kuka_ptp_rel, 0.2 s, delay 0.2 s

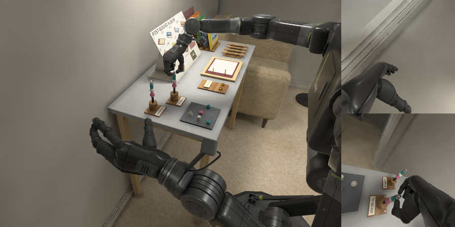R joints 82 37 -80 66 102 -61 -37, 604 -177 146, 0 0 -100, 50 87 0, 7, tips 18 31 107, 18 63 108, 7 43 74, -10 40 66, -21 39 59. L joints -3 35 24 125 45 -23 75, 475 361 336, 76 -65 5, -60 -73 -32, 96, tips 15 12 123, 21 -106 124, 4 -106 125, -13 -107 122, -28 -104 102. Torso joints 316. Base. Camera 221 640 662, 34 -69 -64, -90 -43 -2

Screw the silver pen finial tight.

R: PTP_REL {A1 0.08, A2 -1.30, A3 0.47, A4 -2.54, A5 0.74, A6 -2.19, A7 -3.54}
R: GRIP(0.7)
R: SET_thumb({thumb_x 0.0, thumb_y -1.1, thumb_z 0.0})
R: SET_index({index_x -0.6, index_y 0.3, index_z 0.1})
